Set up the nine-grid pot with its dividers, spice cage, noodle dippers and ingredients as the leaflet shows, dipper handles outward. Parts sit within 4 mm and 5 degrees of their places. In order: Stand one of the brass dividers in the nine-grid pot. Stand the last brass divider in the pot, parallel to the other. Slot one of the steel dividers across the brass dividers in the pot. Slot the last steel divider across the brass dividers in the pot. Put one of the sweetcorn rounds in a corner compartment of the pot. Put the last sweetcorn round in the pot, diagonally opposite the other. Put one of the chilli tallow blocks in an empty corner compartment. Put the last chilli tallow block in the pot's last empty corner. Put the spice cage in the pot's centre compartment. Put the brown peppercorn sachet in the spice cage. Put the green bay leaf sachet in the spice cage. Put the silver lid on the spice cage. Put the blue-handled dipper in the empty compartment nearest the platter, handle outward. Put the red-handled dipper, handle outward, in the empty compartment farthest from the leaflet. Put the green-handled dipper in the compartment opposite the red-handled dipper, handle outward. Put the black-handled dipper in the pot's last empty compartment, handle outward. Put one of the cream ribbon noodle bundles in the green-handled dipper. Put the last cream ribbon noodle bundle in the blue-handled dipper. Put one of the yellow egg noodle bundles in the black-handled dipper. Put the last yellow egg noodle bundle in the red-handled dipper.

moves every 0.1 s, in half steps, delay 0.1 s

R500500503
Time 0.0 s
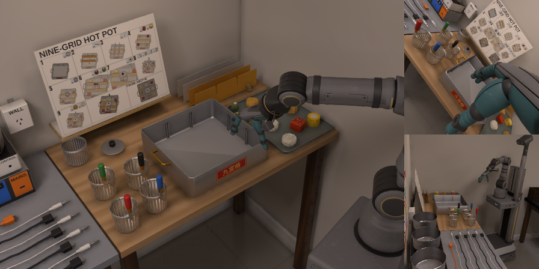C539 R523703494500600500426500567080t513490603i520589604m505590605e620660461

hold
Ri501500500
Rm501500500
Ri502500500m502500500
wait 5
B504499498
B513497493
B527494485
B541491478
B552488472
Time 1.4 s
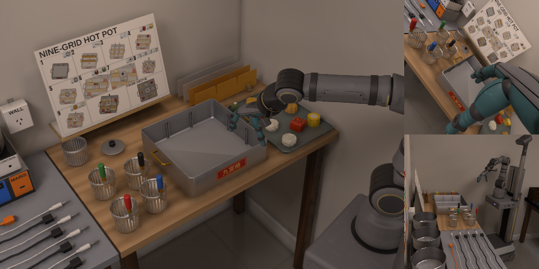C539 R520703503500600500428500569080t513490603i520589604m505590605e615660469

B559486467
B563484464
B564484464
B562485466
B556487469
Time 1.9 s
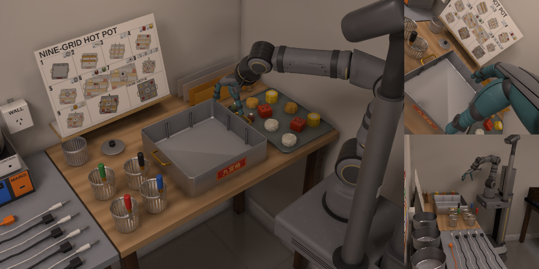C539 R509703541500600500436500577080t513490603i520589604m505590605e600660496

B548489474
B536492480
B523495487
hold
hold
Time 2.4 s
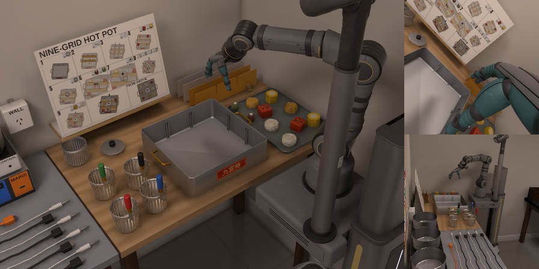C539 R505704566500600500442500582080t513490603i520589604m505590605e593660511

hold
hold
hold
R502512527t500503501i500494501m500496500
R506526552502500501500t500509501i500488501m500491500
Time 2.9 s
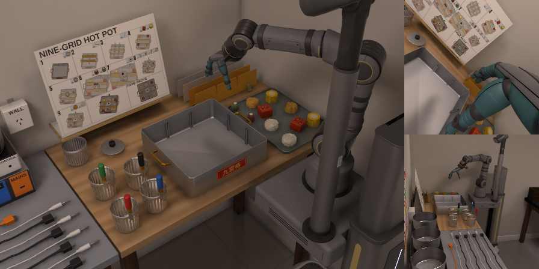C539 R505703565500600500442500582080t513490603i520589604m505590605e593660511

R510546587t500511501i500486501m500488500
R512558611503500502500t500512500i500488500m500488500
R515566626t500511500i500489500m500488500
R516570632503500502500t500511500i500489500m500488500
R516572635503500502500t500513500i500489500m500488500
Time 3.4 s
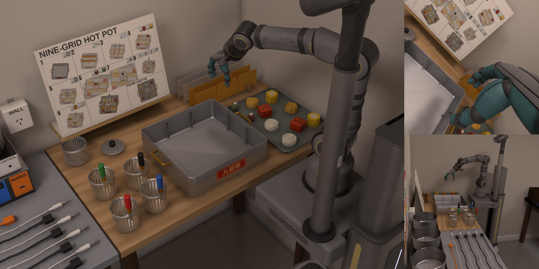C539 R507713583499600501442499581053t513505605i520570606m505573605e586659517

R515572636505500504500t500512500i500488500m500488500
R517572638t500511500i500488500m500488500
R517572638505500504500t500510500i500494500m500489500
R517572638505500504500t500509500i500495500m500495500
R517572638505500504500t500504500m500496500
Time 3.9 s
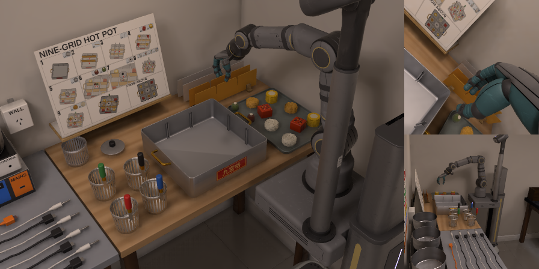C539 R510727610498600503442497581021t513521605i520555606m505555606e572661530

R518572636505500504500t500500499m500499500
R516572635505500504500t501506498i500496499m500495499
R515570634505500504500t500502500i500500499m500499500
R514568628505500504500
R513558610i500502500
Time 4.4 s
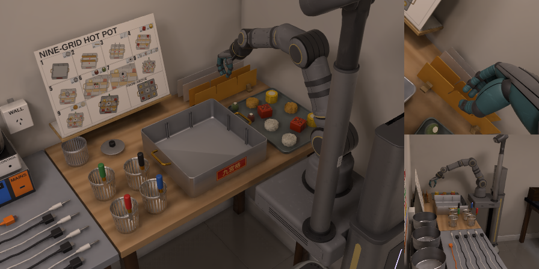C539 R513741637496600505442494581012t513527604i520551605m505551605e564672550

R511546586
R506526552503500502500
hold
hold
R500500503
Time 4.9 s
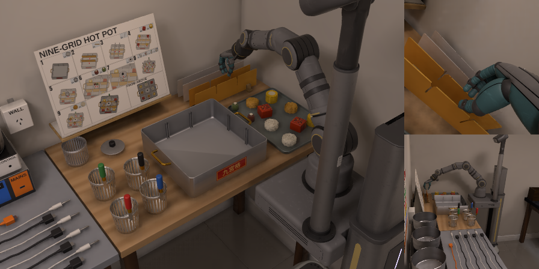C539 R514749650495600507442492581014t513526605i520553605m505552605e563679559

hold
hold
R500516500
R500534500
R500550500
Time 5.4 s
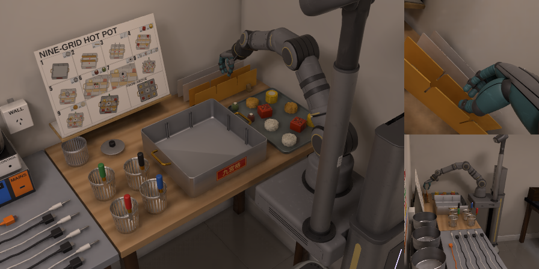C539 R514751650495600507442491581014t513526605i520553605m505552605e563680560

R500556500t500503500i500498500m500497500
R500550497t500506500i500496500m500495500
R501542498m500494500
R500524500t500505500i500496500m500494500
Rt500505500i500496500m500494500
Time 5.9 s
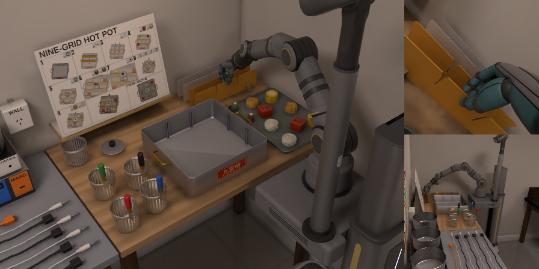C539 R514760650495600507442491581004t513531605i520549605m505547606e563682563

Rt500505500i500496500
Rt500500499i500495500m500499499
Rt500500499i500495500
Rt500506498i500499499m500496498
Rt501512497i499498499m500494498
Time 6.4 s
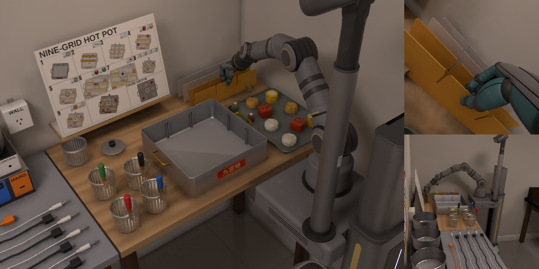C539 R514761650495600507442491581000t513532605i520544606m505544605e563683563

Rt502517494i498497497m499492497
R502486501i498495497
R502462501
R502428501t501514495m499491496
R500392500
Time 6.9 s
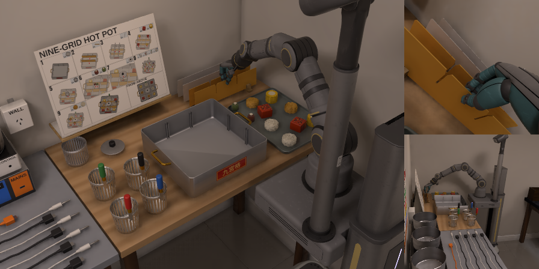C539 R514757650495600507442492581000t513535604i519545604m505544606e563681561

R500368497
R498362493500502500500
R496378485
R490408473
R484442458
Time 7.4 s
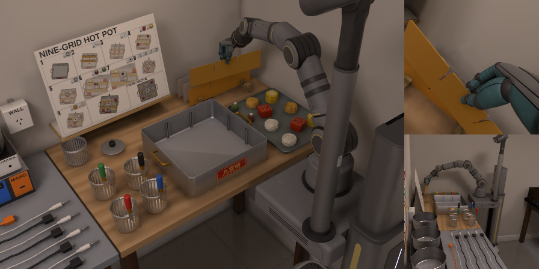C539 R513733648495600507443491581000t513534605i519545605m504543606e563675554

R476468445501500498500
R468486426
R462492411502500497500
R455494394504498495500
R449496382
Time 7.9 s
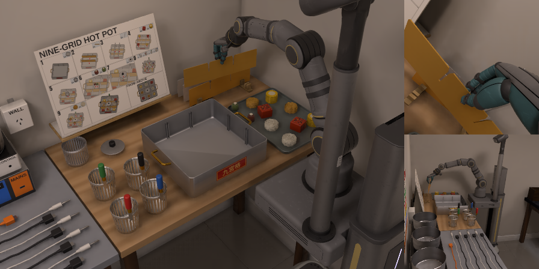C539 R507729634496600509443491581000t513534605i519545605m504543606e563668543

R448496373502498494500
R446496369502500494500
R444496368502500494500
R444496368502500494500
R444496371
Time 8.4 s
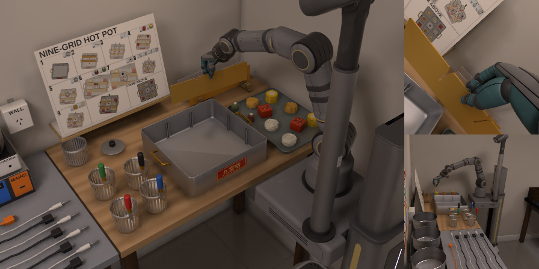C539 R496729608500599511442491581000t513534605i519545605m504543606e565663529

R448496376502500497500
R452496387502500497500
R458496399502500497500
R465498416502500497500
R470498433
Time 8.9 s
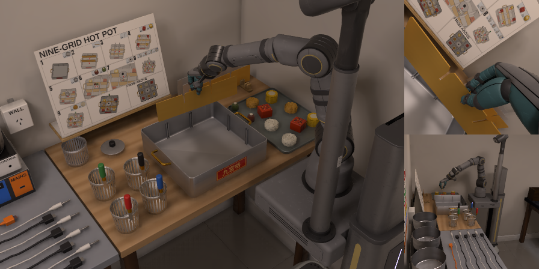C539 R486729586503599513441491580000t513534605i519545605m504543606e567661522

R478502449t500514494i499494498
R486508465
R491516478498500499500
R497524490
R500532497
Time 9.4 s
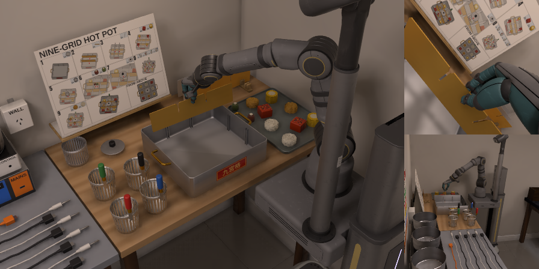C539 R483731578503599513441492581000t513534605i519545605m504543606e566661521

R500540500
R502536501
R502524501
hold
R502500501
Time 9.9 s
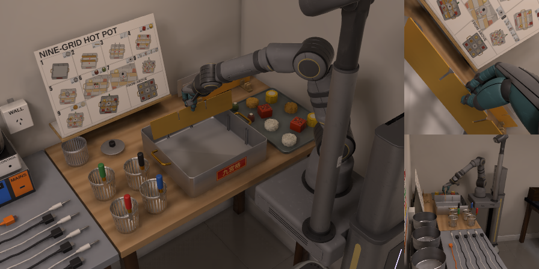C539 R483738578503599513441492581000t513534605i519545605m504543606e564662521

hold
hold
hold
hold
R503496502t499514494m500492495
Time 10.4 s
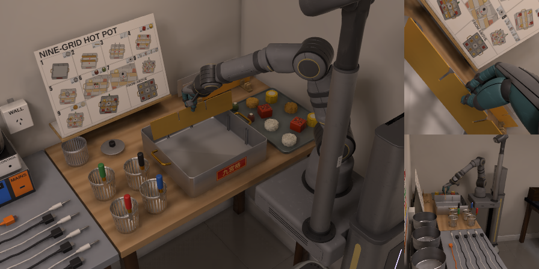C539 R483738578503599513441492581000t513534605i519545605m504543606e564662521

hold
hold
hold
hold
R502496497
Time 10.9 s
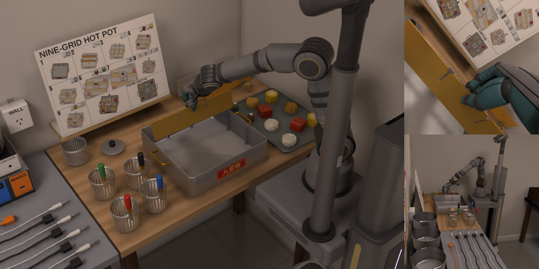C539 R483738578503599513441492581000t512534604i519545605m505543606e564662521

R506496492501500498500
R508496486
R509496484
R509496484
R509494484
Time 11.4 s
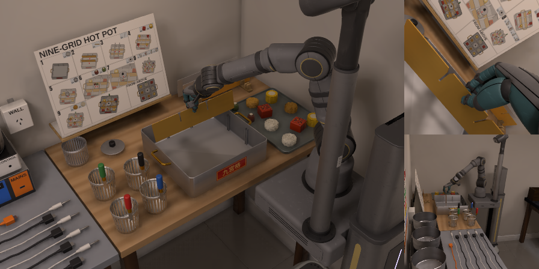C539 R484738576504599513441492581000t512534604i519545605m505543606e566662520

R509494484501500498500
R510494487
R507496490
hold
hold
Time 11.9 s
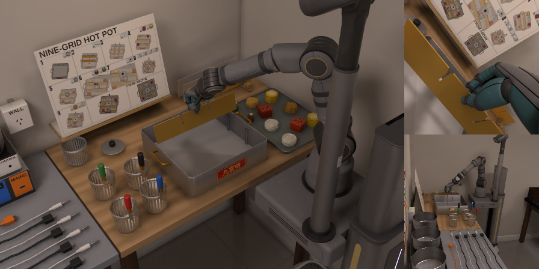C539 R486737573505599514441492580000t512534604i519545605m505543606e568661520

hold
hold
R502498501
R502500501499500502500
R502502501
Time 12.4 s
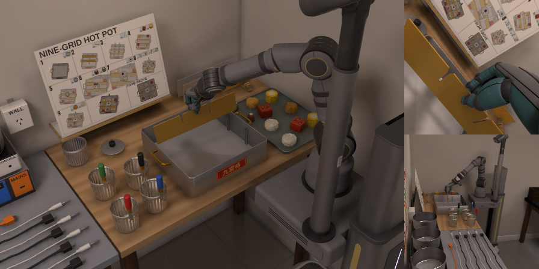C539 R486737573505599514441492580000t512534604i519545605m505543606e568661520

R502506501
R502510501
R500512500
R500512500
R500512500
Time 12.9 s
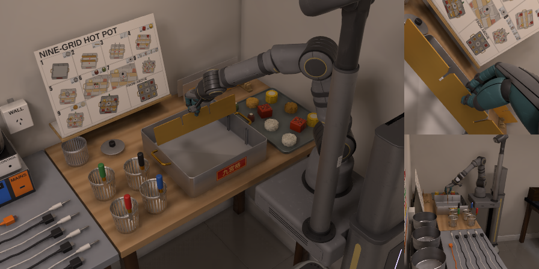C539 R486740573504599513441492581000t512534604i519545605m505543606e567661520

R502512501
R502514501
R502512501
R502512501
R502512504499498502500
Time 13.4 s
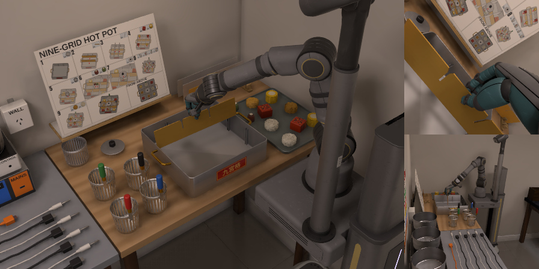C539 R486743573504599513441492581000t512534604i519545605m505543606e565662520

R500508507499496502500
R496504512500492500500
R493500512500490500500
R492498514500488500500
R492496514498488499500
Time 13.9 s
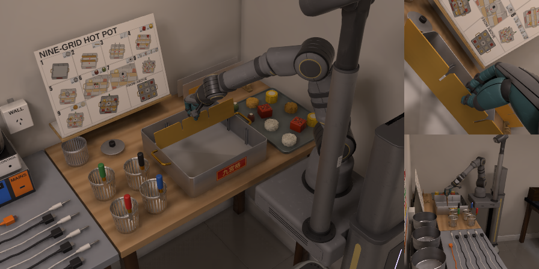C539 R485744575504599513437492578000t512534604i519545605m505543606e564662520

R492496514498488499500
R492496514498488499500
R490498513497488500500
R494502511498490503500
R500504507495494506500
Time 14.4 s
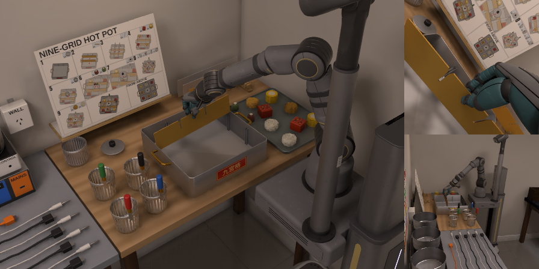C539 R483744577503599512431493572000t512534604i519545605m505543606e563662522

R505506506495498506500
hold
R503502502498500503500
hold
hold
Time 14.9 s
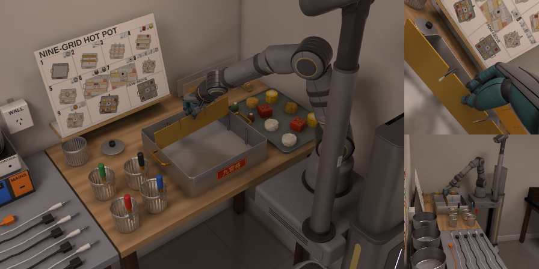C539 R483746577500600510431492572000t512534604i519545605m505543606e563662523

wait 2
R503500502499500502500t499514495m500493496
R505504504496502505500
R506510505495502506500
R506512505494502508500
R505512504495500506500
